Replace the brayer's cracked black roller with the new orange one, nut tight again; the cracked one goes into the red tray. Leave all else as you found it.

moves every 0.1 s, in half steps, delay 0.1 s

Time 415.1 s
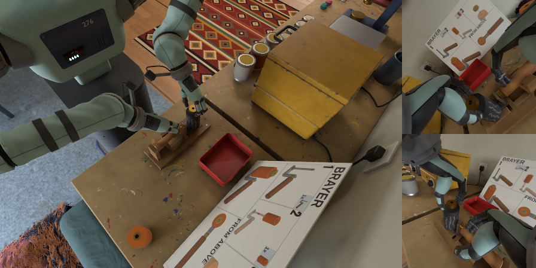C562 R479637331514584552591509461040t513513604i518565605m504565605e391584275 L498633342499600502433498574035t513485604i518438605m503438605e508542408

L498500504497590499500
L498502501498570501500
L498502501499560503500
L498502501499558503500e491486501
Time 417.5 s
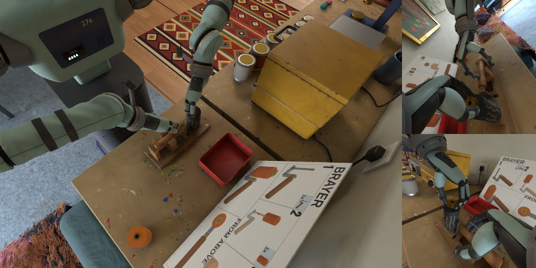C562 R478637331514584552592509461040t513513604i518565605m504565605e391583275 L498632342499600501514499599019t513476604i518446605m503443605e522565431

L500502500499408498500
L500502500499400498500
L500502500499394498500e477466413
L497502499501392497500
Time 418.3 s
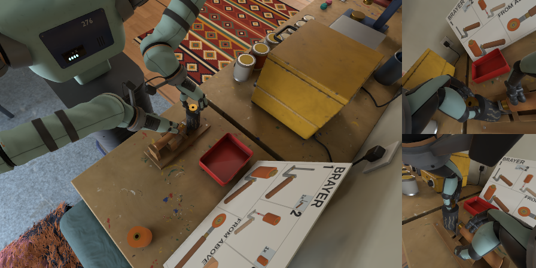C562 R478637331514584552592509461040t513513604i518565605m504565605e392583275 L498632342498600500401499515019t514476604i518446605m503444605e509549401

L499504506503400498500t500492498i500504499m500504499e350426405
L501500502501430497500t500498500i500501500m500501500e391460439
L501500502499466498500t500501500i500499500m500499500
L502500503500488500500t500501500i500499500m500499500e480498487
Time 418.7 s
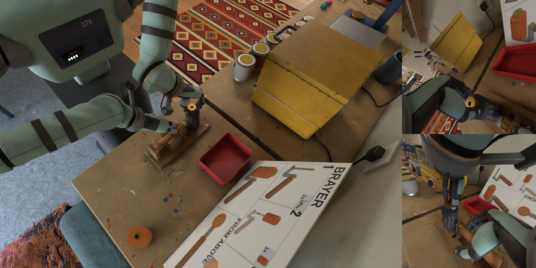C562 R478637330514584552592509461040t513513604i518565605m504565605e392583275 L498632342500600500411500455020t513477604i518446605m503443605e485537384

Lt500502500i500498500m500498500
Lt500502500i500497500m500497500
Lt500505500i500495500m500495500
Li500495500
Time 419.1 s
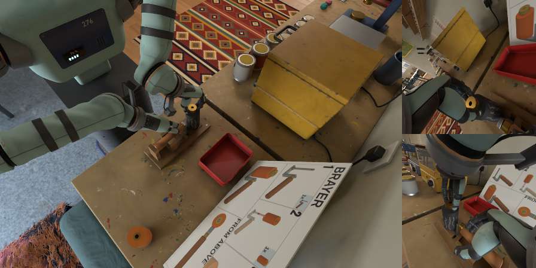C562 R479637331514584552592509461040t513513604i518565605m504565605e392583275 L499632342499600500412500452025t514480604i518444605m503441605e482536382

Lt499503500i500496500
hold
Li500498500
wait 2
L499500503499508498500
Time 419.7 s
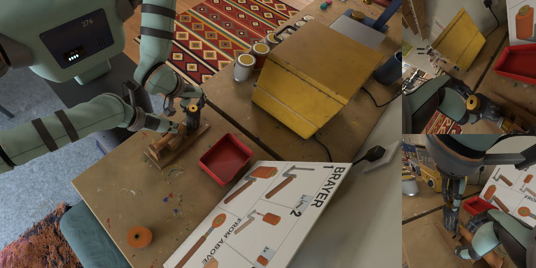C562 R478637331514584552592509461040t513513604i518565605m504565605e392583275 L499632342499600500412500452034t513484604i518437605m503437605e482536382

L499502503499522498500
L499502503500556500500
L499502503500590500500e555494555
L498502504498606501500
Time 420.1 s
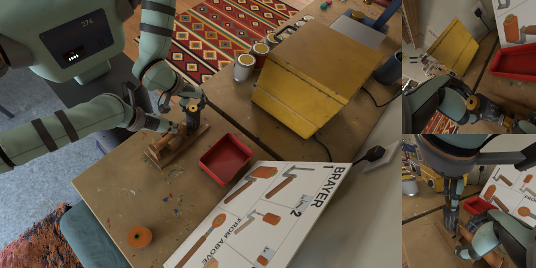C562 R478637331514584552592509461040t513513604i518565605m504565605e392583275 L499632342500600500406500465034t513484604i518437605m503437605e484535385

L498502504499610503500e598526589
L498502504500608500500e610548603
L501502504498608501500
L501502504498610501500e571550609
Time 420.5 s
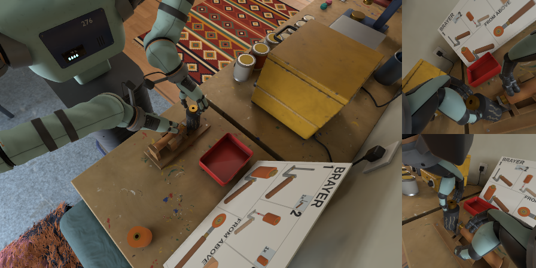C562 R478637331514584552592509461040t513513604i518565605m504565605e391583275 L498632342500600501414499552034t513484604i518437605m503437605e504539403

L499500503498606501500
L499500503498586501500
L499502503498568501500
L498504501499560503500e492488505
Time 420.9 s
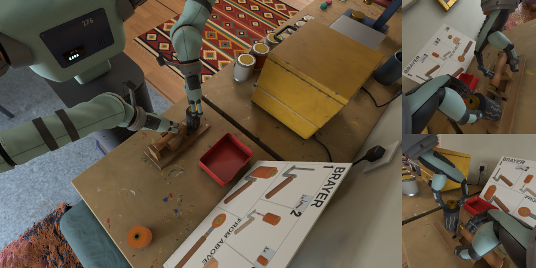C562 R479637331514585552592509461040t513513604i518565605m504565605e391583275 L498632342500600501467499595034t513484604i518437605m503437605e514547422

L498502501499556503500e493490500
L499500498498554501500e518530512
L499500498499554498500
L498502504500556500500
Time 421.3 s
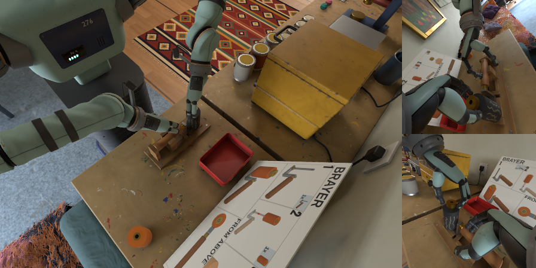C562 R478637331514584552592509461040t513513604i518565605m504565605e392583275 L498632342500600501517499599034t513484604i518437605m503437605e515549425

L499504506500562500500
L498504504500582500500
L497502502499602503500t500496500i500503500m500504500
L496500501499610503500t500495500i500508500m500505500e516576440
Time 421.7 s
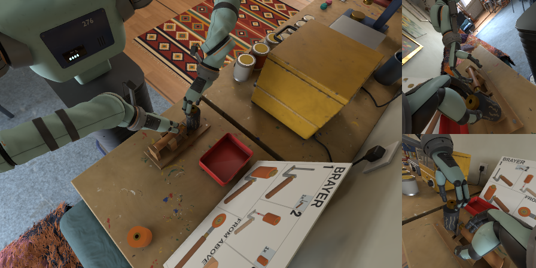C562 R479637331514585552591509461040t513513604i518565605m504565605e391583275 L499632343501600501563499578034t513484604i518437605m503437605e522565427

L497502499498598501500t500495500i500504500m500505500e508568435
L497504499500562500500t500496500i500504500m500505500e502548451
L497502502502528499500t500496500i500504500m500504500
L497502502502502499500t500497500i500501500m501500500
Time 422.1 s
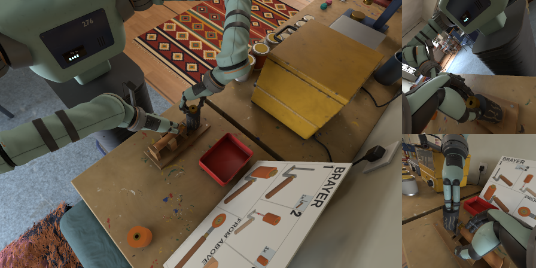C562 R479637331514584552591509461040t513513604i518565605m504565605e392583275 L499632343499600499597501524024t513479604i518442605m503442605e525578417

L497502502502476499500t500492498i500503499m501501499
L498502501501436497500t501487496i499506498m500503498
L498502501501404497500t501489497i499505499
L497502502500392500500t501490497i500505499m500505498
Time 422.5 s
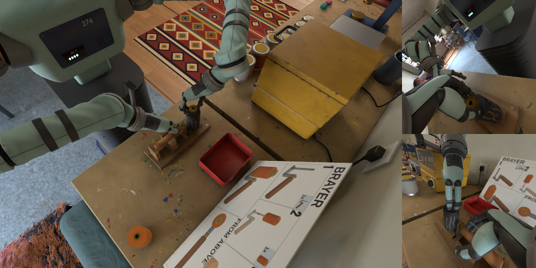C562 R479637331514584552592509461040t513513604i518565605m504565605e391583275 L499632343500600501591500541020t513477604i518445605m504443605e525578421

L498502501500394500500
L498502501499402498500t502490497i500508498m500507498e484438523
L497502499497410499500
L497502502498412501500i499507498
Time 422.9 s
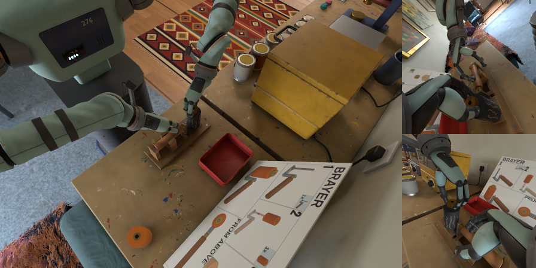C562 R478637331514584552592509461040t513513604i518565605m504565605e391583275 L498632343500600502536498593019t513476604i518445605m503443605e523567431

L498502501500410500500t501489497
L500502500499406498500
L500502500499398498500
L497502499501392497500e476462408
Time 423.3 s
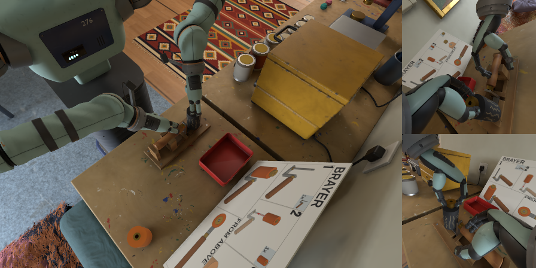C562 R479637331514584552592509461040t513513604i518565605m504565605e392583275 L498632342499600501468499595019t513476604i518445605m503444605e521561427

L497502499501390497500
L500502500501390497500e440440389
L500502500502390496500
L499502503503390498500e412444398
